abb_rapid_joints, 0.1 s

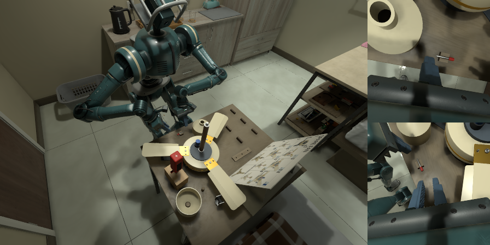R joints -12 62 6 139 -106 72 -23, 342 -233 875, 33 45 -83, 88 -47 10, 18. L joints 65 3 -90 106 -137 92 87, 360 -102 813, 36 -13 -92, -24 -97 5, 0. Torso joints 341. Base. Camera 776 -602 1607, -42 48 -77, 73 69 4
T_ROB_R: MoveAbsJ [-11.5,62.5,6.1,138.6,-105.8,72.2,-22.9], vmax, fine, tool0;
T_ROB_R: g_MoveTo 18.1;
T_ROB_L: MoveAbsJ [64.9,2.5,-90.1,105.9,-136.6,91.9,87.1], vmax, fine, tool0;
T_ROB_L: g_MoveTo 0.0;
Set_torso [341.2];
Set_base [0.0,0.0,0.0];

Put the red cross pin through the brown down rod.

T_ROB_R: MoveAbsJ [-6.3,60.8,-6.0,134.1,-107.5,70.4,-32.7], vmax, fine, tool0;
Set_base [0.0,-0.3,0.0];
